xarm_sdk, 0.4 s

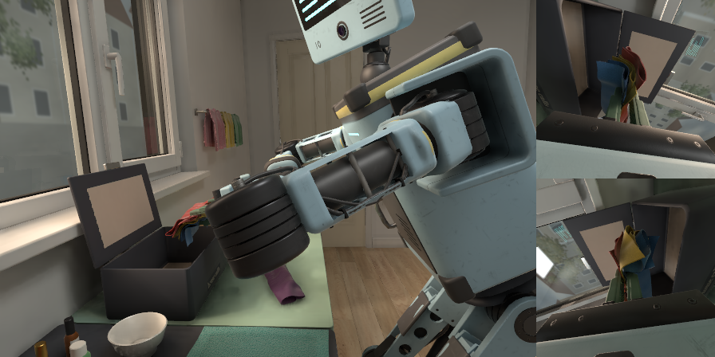R 539 -72 203, 95 24 -20, -21 -1 -98, 7. L 535 69 204, 95 -24 -21, 22 -1 98, 14. Base. Camera 269 779 389, 13 -98 -14, -99 -12 -5
right.set_servo_cartesian([539.2, -71.7, 202.9, -101.6, 2.3, -76.3])
right.set_gripper_position(53)
left.set_servo_cartesian([534.6, 69.0, 204.0, 102.2, 2.6, 76.1])
left.set_gripper_position(111)
base.move(0.0, 0.0, 0.0)

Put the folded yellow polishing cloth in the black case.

right.set_servo_cartesian([539.5, -71.2, 202.9, -101.7, 2.3, -76.3])
right.set_gripper_position(50)
left.set_servo_cartesian([534.7, 69.5, 204.0, 102.2, 2.7, 76.1])
left.set_gripper_position(89)
base.move(3.2, 5.4, 0.0)
